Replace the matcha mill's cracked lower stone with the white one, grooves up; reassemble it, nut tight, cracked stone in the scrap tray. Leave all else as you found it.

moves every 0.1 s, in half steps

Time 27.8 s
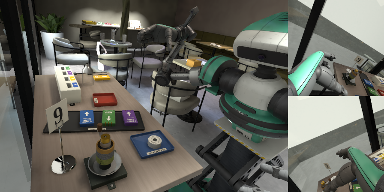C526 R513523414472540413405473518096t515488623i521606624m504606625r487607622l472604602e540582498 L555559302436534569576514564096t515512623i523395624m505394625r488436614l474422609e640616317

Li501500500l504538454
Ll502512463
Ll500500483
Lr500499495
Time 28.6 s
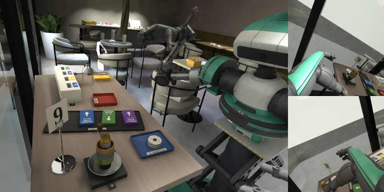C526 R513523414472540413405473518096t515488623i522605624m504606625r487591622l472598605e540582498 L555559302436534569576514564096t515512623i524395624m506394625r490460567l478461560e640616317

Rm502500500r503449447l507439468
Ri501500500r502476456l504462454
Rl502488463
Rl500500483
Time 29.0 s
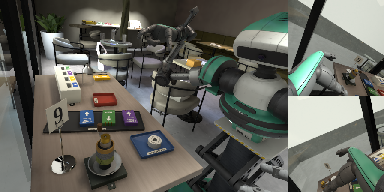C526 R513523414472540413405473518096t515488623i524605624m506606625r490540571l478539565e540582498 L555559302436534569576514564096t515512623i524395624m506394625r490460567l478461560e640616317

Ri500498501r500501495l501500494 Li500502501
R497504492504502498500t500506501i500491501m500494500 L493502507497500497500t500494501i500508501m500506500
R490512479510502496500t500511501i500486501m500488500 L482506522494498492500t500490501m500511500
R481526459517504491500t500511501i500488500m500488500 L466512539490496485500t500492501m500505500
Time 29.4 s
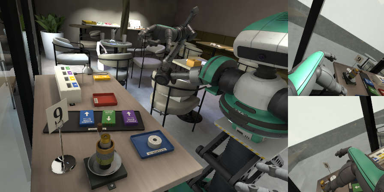C526 R512524412472543414405474517090t515493624i524596626m506600625r490540566l479539559e540580498 L553560304436537568576513564091t515507624i524402626m506399625r490460567l478461560e640616317

R469538440524508487500t500513500i500490499m500488500e467460465 L450518555487496479500t500495500i500503500m500505500
R463546426528510485500t500513500i500489500m500488500e456462436 L441522562484494476500t500495501i500503500r500500499l500500499
R458550416532510484500t500513500i500490500m500488500e453466416 L438524565482494475500t500489501i500506501m500506500r500500497l501499498
R458554413534510482500t500506500i500494500m500494500e460456420 L438524568484494474500t500498500i500501500m500501500r500500499l501500500
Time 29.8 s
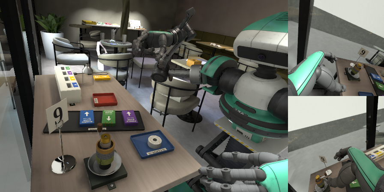C526 R507532401473559424404479518063t515507624i524584625m506587625r490540566l479539559e532572487 L544564314440551562575509565081t515500625i524405626m506404625r490460566l478461559e636612313

R460554412534510482500t500504500i500497500m500495500e467442430 L438522568484494474500t500503500i500499500r500500501
R460554415534510482500t500503500i500498500m500498500e476434436 L439522567482494475500t500506499l500500501
R458554416534510482500t501515499i500492500m500492499r500500498l500501498e481438427 L439522567482494475500
R457552415534510482500t500501500i500499500m500499500r500500499l500501500e487440418 L448518558485496478500
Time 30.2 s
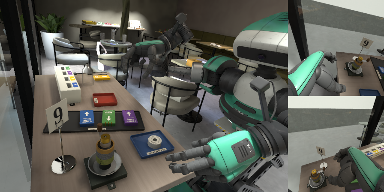C526 R498546381478580445403487521048t515516624i523578625m506580625r490540566l479539559e526560472 L530570329450570551574503568081t515501624i524405626m506405625r490460566l479461560e624604311

R457556412534510482500t500498500i500502500r500499500l500500501e492442410 L461514543488496483500
R457554412534510482500i500504500m500502500r500500501e500446401 L478508526493498490500
R460554412534510482500e509462387
R463552417534508482500
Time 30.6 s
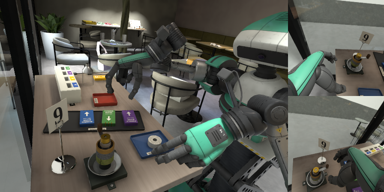C526 R490556367484592465403493525050t515514624i524579625m506579625r490540566l479539560e526549452 L525573335456577546573500569081t515502624i524405626m506405625r490460566l479461560e617601311

R466556426532508481500
R469552437531510482500 L500498500
R475550448529510484500e550476387
R482540461525506488500e551476405
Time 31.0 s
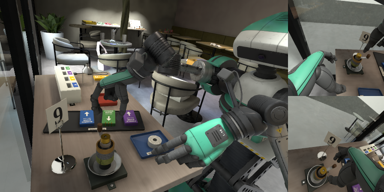C526 R483568353496600491405499531050t515514624i524579625m506579625r490540566l479539560e534545428 L525573335456577546573500569081t515502624i524405626m506405625r490460566l479461560e617601311

R488526475517504491500e545486427
R493516487508502494500e530494457
hold
hold
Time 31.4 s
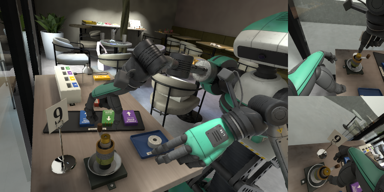C526 R481572350500600500406500533050t515514624i524579625m506579625r490540566l479539560e541542418 L525572335456577546573500569081t515502624i524405626m506405625r490460566l479461560e617600312

hold
R501504499t500502500
R503514497t500506500i500495500m500496500
R506526497
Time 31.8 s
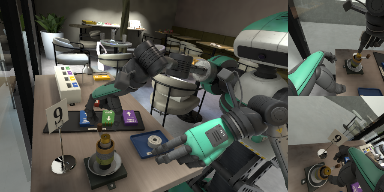C526 R482573350500600500405500533049t515515624i524579625m506579625r490540566l479539560e540543418 L525573335456577546573500569081t515502624i524405626m506405625r490460566l479461560e617601312

R507538496501500501500t500505500i500495500m500496500
R507544496t500504500i500495500m500496500
R507540496t500504500i500495500m500496500
R506532497t500504500i500495500m500496500
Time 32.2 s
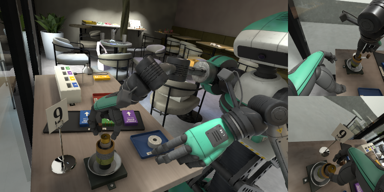C526 R483580349500600500405500533037t515521624i524572625m506574625r490540566l479539560e538547419 L525573335456577546573500569081t515502624i524405626m506405625r490460566l479461560e617601312

R504518498500502500500t500504500i500495500m500496500
Rt500504500i500495500m500496500
Rt500504500i500495500m500496500
Rt500504500i500495500m500496500
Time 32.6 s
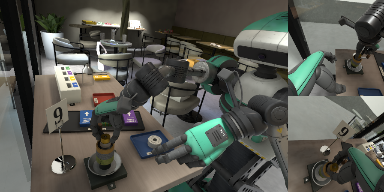C526 R483584348500600500406499533026t515526624i524566626m506568625r490540566l479539560e538548419 L525572335456577546573500569081t515502624i524405626m506405625r490460566l479461560e617601312

Rt500504500i500500499m500496500
Rt500504500i500500499m500496500
Rt500505499i499495499m500498500
R501498499500496500500t501515495i499489498m500494497r500500497l500500498
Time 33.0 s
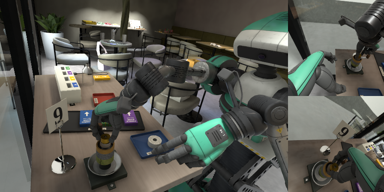C526 R483584348500600500406500533022t515529625i524566625m506566626r490540566l479539560e538548419 L525573335456577546573500569081t515502624i524405626m506405625r490460566l479461560e617601312

R500500500500476500500t502521492i498486496m500490495l501500497
R500500500500452500500t502520493i498487496r500500497
R500498500500428500500t502522493i498486496m500489496r500500497l501501497
R500498500500410500500t500525491i498485495m500489496r500500497
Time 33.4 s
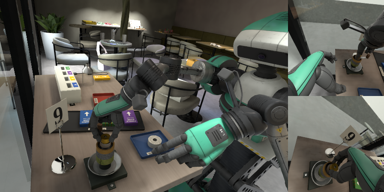C526 R483584349500600501400500497018t521530624i524564626m506563624r490540562l479540556e533549429 L525572335456577546573500569081t515502624i524405626m506405625r490460566l479461560e617601312

R501498499500400500500t498528489i498483494m500489496r500500497l500500498
R501498496500400500500t495529488i498481494r500500497l500500498
R503498494499406499500t493528488l500500498
R503498497497420500500i497483494m500489495r500501497l500501498
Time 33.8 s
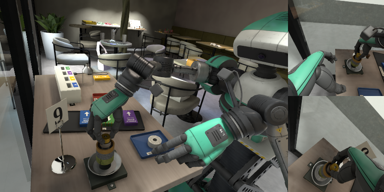C526 R484584348500600500423500436018t513530624i525561625m506564625r490540559l479540553e527553443 L525572335456577546573500569081t515502624i524405626m506405625r490460566l479461560e617601312

R501498499499450501500t500527490i497487495m500489495l500501498
Rt503523492i497491497m500490496r500501498l500501498
R499498499500496500500t504522493m500491496r500501499
Rt505525491i498490496m500490495l500501499
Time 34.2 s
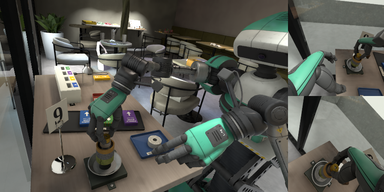C526 R484584348499600500434500425018t512529624i524561625m506564625r490541557l478541551e527554446 L525572335456577546573500569081t515502624i524405626m506405625r490460566l479461560e617601312

Rt506528489i498488495m500488494r499501499
Rt504523492i498490496m500491496r500501499
Rt501508498i499497499m500497499r500501500
Rt499499500i500501500m500501500r500499501l500499500
R499498499t500499500i500501500m500501500
Rt500499500i500502500m500502500
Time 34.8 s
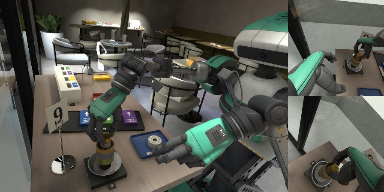C526 R483584348500600500434500425023t512526624i524562625m506565625r490541557l478541551e527554446 L525572335456577546573500569081t515502624i524405626m506405625r490460566l479461560e617601312

R496500496t500499500i500503500m500503500
R494500494t501496499i500507500m500506500r500500501l501500501
R493500493t502495499i500508500r500499504l501499503
R491500495500502500500t503497499
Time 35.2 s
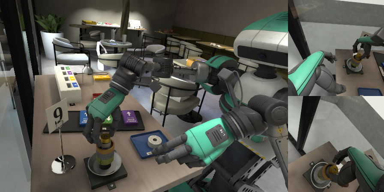C526 R482584347500600500434500425036t513520624i524570625m506571625r490540559l478540553e527554444 L525573335456577546573500569081t515502624i524405626m506405625r490460566l479461560e617601312

R479500502500508500500t503500500r500500506l501499505
R468498508500514500500t503502500r500500505
R462498500500520500500t501505500r500501503l500500503
R464500485500520500500t499509499r500500502l500500502
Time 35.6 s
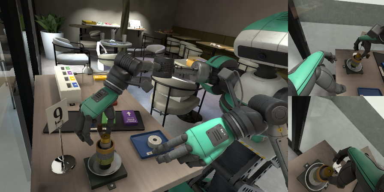C526 R477583347500600500427500432044t514512625i524572625m506572625r490541564l479540557e528553441 L525572335456577546573501569081t515502624i524405626m506405625r490460566l479461560e617601312

R477500469500520500500t500512499l500500502
R493500461500520500500t503514499
R519500466499522501500t507512499r500500501
R536498479499522501500t509508500
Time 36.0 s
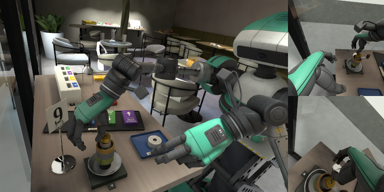C526 R475584342500600500419500441029t512528623i524572625m506572625r490540566l479539559e531551433 L524573335456577546573500569081t515502624i524405626m506405625r490460566l479461560e617601312

R541500503501520501500t507501501
R533500523500520500500t504497501
R515500536500520500500t499495501
R498500542500520500500t497493501
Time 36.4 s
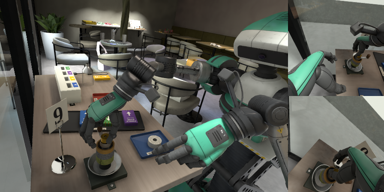C526 R482584345500600499411499455027t523529623i524572625m506572625r490540566l479540559e529551437 L525573335456577547573500569081t515502624i524405626m506405625r490460566l479461560e617601312

R481498537501520499500t493491501
R465500531501520499500t490493501
R456502514500514500500t488499500
R457502495501508501500t490507499
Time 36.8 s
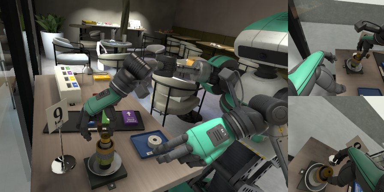C526 R477583350500600500406500465045t515511625i524572625m506572625r490540566l479540559e529550438 L525572335456577546573501569081t515502624i524405626m506405625r490460566l479461560e617601312

R470502474501504501500t495512499
R489502459t500512499
R513500460t505511499
R533498471t509506500
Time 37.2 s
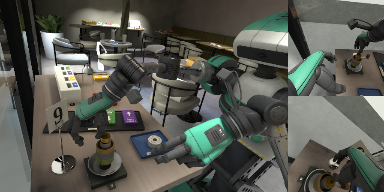C526 R474584344500600500406500466027t507529622i524572625m506572625r490540566l479540559e532549430 L524573335456577546573500569081t515502624i524405626m506405625r490460566l479461560e617601312

R542498490t510500501e493508513
R541500509t509493502
R528502526t505487503
R514502538t501483503
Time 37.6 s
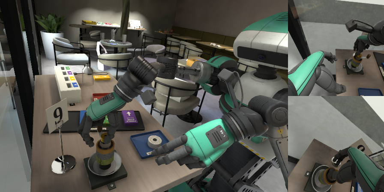C526 R481583344499600500406499466024t521532622i524572625m506572625r490540566l479540559e530550434 L525573334456577547573500569081t515502624i524405626m506405625r490460566l479461560e617601311

R491504538t497485502
R472502532t493488501
R461504515t491494501
R459504497t491501500
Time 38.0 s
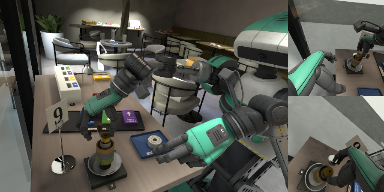C526 R476583350500600500406500467048t516508625i524572625m506572625r490540566l479540559e529551438 L525572335456577546573501569081t515502624i524405626m506405625r490460566l479461560e617601312

R468504478t493508500
R482504464t498514500
R506502459t503516500
R529502464t509512500
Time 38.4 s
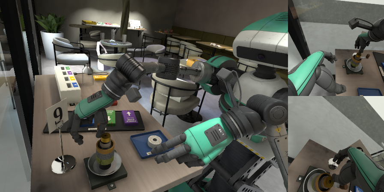C526 R474583344500600500406500466029t507527623i524572625m506572625r490540566l479540559e532550430 L524573335456577546573500569081t515502624i524405626m506405625r490460566l479461560e617601312

R542502482t510504500
R544502503t509496501
R532502525t504491502
R516500535t501491501
